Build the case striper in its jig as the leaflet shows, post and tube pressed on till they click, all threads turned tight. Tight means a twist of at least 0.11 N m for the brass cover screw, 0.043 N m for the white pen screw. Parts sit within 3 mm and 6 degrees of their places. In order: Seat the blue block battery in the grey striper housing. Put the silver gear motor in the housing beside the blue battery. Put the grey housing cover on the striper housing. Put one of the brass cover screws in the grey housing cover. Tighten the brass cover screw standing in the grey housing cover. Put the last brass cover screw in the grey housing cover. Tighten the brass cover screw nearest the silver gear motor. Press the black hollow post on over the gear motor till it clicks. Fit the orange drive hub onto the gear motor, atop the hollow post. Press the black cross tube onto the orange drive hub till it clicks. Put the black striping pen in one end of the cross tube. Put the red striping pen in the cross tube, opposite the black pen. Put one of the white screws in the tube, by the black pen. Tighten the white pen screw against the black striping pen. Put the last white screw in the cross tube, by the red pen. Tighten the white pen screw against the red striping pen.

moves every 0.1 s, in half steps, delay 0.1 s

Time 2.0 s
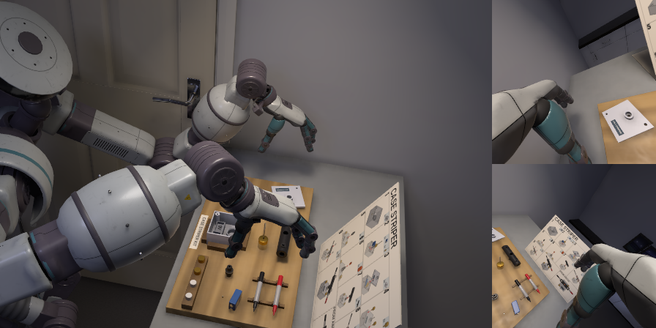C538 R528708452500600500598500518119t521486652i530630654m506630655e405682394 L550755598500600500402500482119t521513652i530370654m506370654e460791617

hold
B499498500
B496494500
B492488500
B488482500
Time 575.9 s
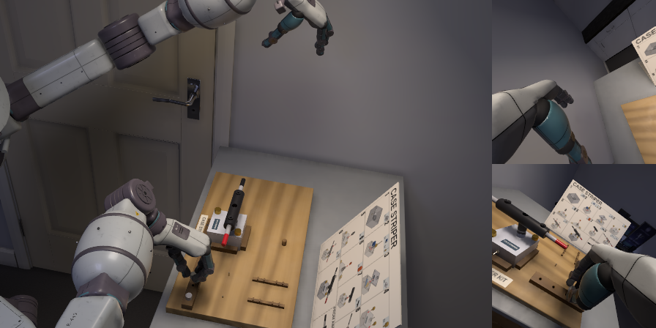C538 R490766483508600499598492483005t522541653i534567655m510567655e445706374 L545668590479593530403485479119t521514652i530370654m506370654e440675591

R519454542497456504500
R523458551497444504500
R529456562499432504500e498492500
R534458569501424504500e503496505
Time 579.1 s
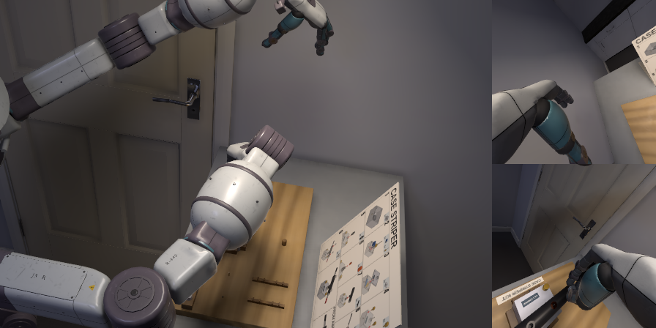C538 R516746539499600508468492594005t522542653i534568655m510567655e471718419 L545668590479593530403485479119t521514652i530370654m506370654e440674591

hold
R498502500500522500500e494488479
R498502500500544500500
R498500498502564500500e477466439
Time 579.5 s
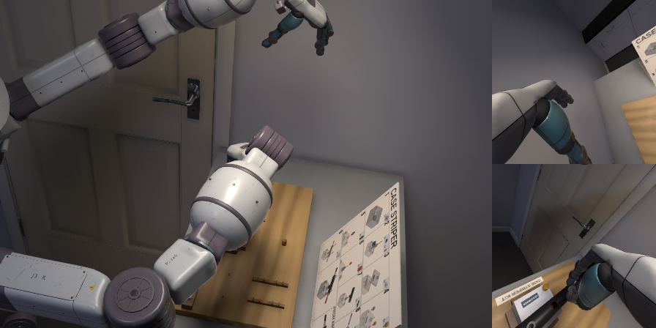C538 R516747539499600508473492596005t522542653i534568655m510567655e471717418 L545668590479593530403485479119t521514652i530370654m506370654e440674591

R498502500502572500500
R496502499502576500500
R496502501502576500500e476440465
R498500500502576498500
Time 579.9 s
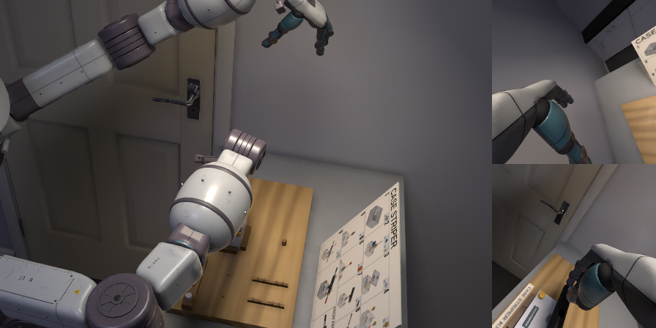C538 R516747539502600507520492598005t522542653i534568655m510567655e466709408 L545668590479593530403485479119t521514652i530370654m506370654e440675591

R498500502502574498500
R498502502500576500500e502484513
R498500502500578500500e511498528
R500502502500582498500
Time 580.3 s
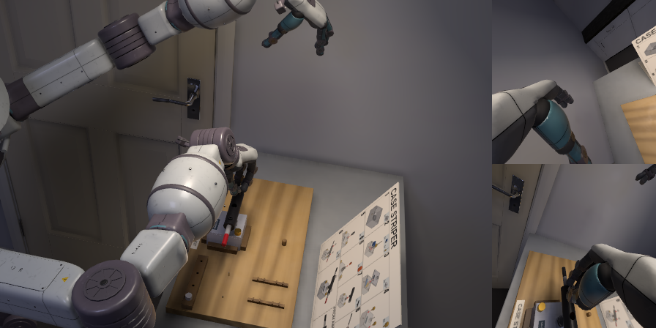C538 R515746539505600505567493574005t522542653i534568655m510567655e464699407 L545668590479593530403485479119t521514652i530370654m506370654e440675591

R500502502500590498500
R500500502500598500500e517454588
R500502502500606500500
R502502502498610500500e518462625
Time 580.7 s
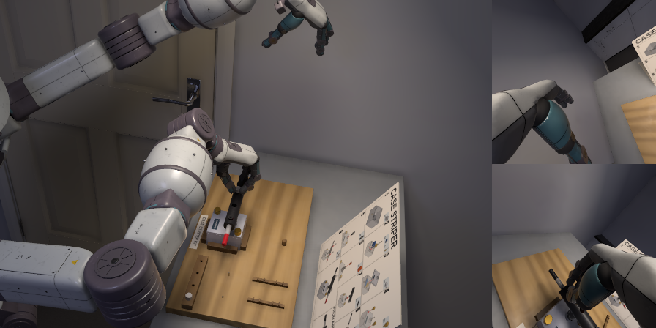C538 R515747539506600503597494521005t522542653i534568655m510567655e467695418 L545668590479593530403485479119t521514652i530370654m506370654e440674591

R502502502496610499500e513466630
R502500500496610501500e495436637
R502500500496610501500e481422639
R502498498496606499500e479442624
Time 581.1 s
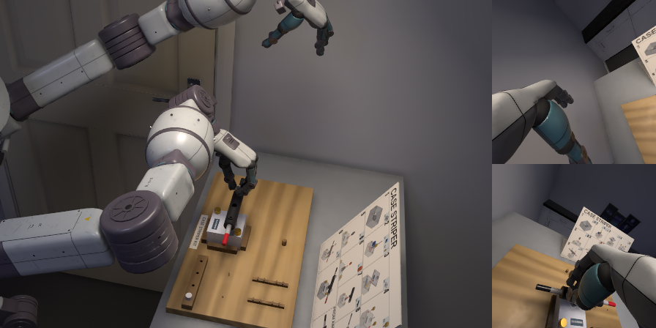C538 R515747540504600498585495448005t522542653i534568655m510567655e469686442 L545668590479593530403485479119t521514652i530370654m506370654e440675591

R500498500496586499500e482464600
R502500500498560500500e488482569
R502498498498530500500
hold
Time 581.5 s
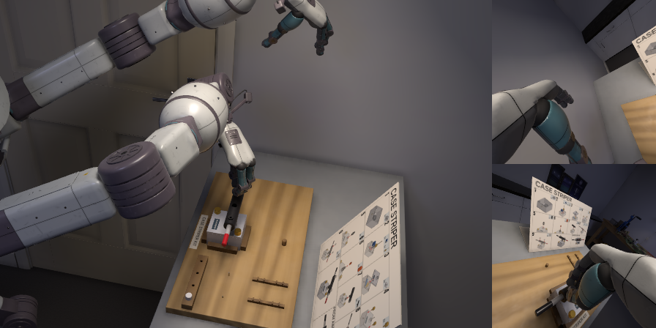C538 R515747540502600495540495409005t522542653i534568655m510567655e465677462 L545668590479593530403485479119t521514652i530370654m506370654e440675591

hold
R500500500500500500500
hold
R500500500t500506498i500498499m499497498
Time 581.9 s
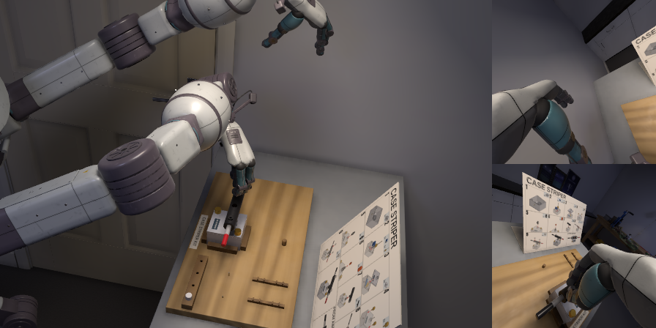C538 R515747539501600494536494407005t522542653i534568655m510567655e465677464 L545668590479593530403485479119t521514652i530370654m506370654e440675591

R498498498500494500500t500501500i500499500m500499500
R498498498500484500500t500499500i500501500m500501500
R498496498502466500500
R500496500504446501500i500501500m500501500e496484442
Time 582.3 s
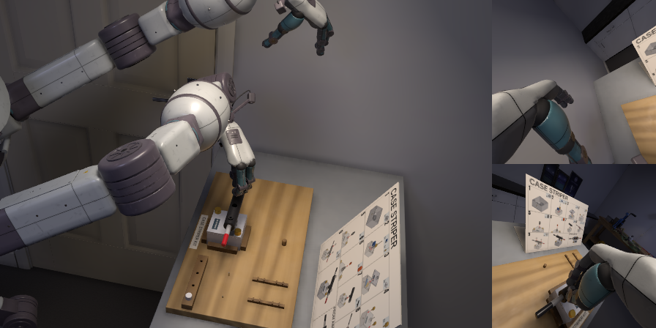C538 R515746539502600495541494409007t523540653i534569655m509567655e465677462 L545668590479593530403485479119t521514652i530370654m506370654e440675591

R498498500506422501500t500499500i500501500m500502500
R498502498504402501500t500496500i500504500m500505500e494490389
R496504497502392500500i500508500m500509500
R496502497502390500500t499498500i499508500m500509500e490512374
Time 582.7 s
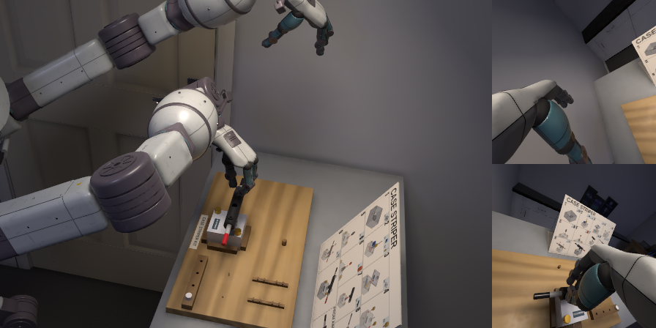C538 R515746539503600498580497440012t522538653i534571655m509570655e464675447 L545668590479593530403485479119t521514652i530370654m506370654e440675591

R498502498502392500500t499501500i499504500m500505500
R500498498502394500500t499502500m500501500e490538378
R500500498502400500500t500503500i500499500
R500498498504406501500t500502500e492552409
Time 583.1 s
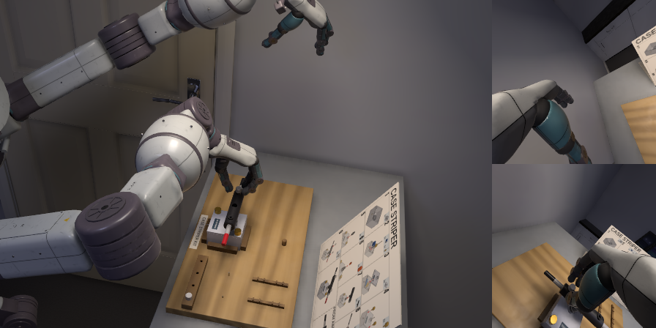C538 R515747539503600500599497512020t522537653i533578655m509578655e463679424 L545668590479593530403485479119t521514652i530370654m506370654e440675591

R500502498504414501500
R502500498504420501500e498552445
R502502498502424500500
R504500499502426500500
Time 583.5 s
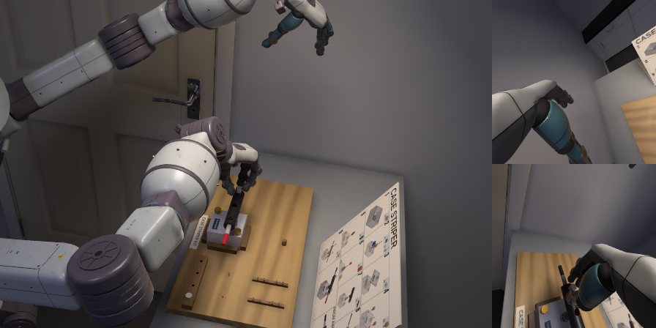C538 R515746539503600502574496567018t522539653i533577655m509577655e462689409 L545668590479593530403485479119t521514652i530370654m506370654e440675591

R504502501502426502500
R504502501502426502500e519564508
R504502501502424502500
R504500501502422502500
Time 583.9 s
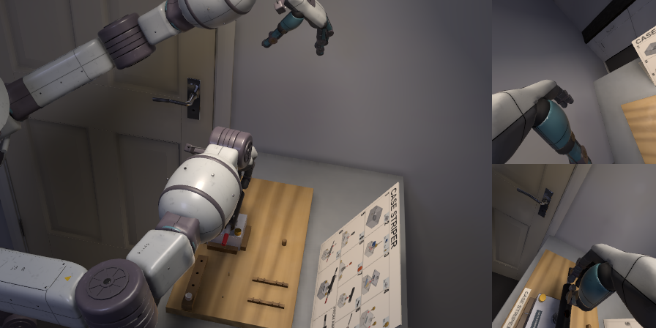C538 R515746539502600504530496595018t522539653i533577655m509577655e465701408 L545668590479593530403485479119t521514652i530370654m506370654e440675591

R502500500500418502500e530550560
R502502502498408500500
R502500502498400500500e532530603
R501504504498394502500
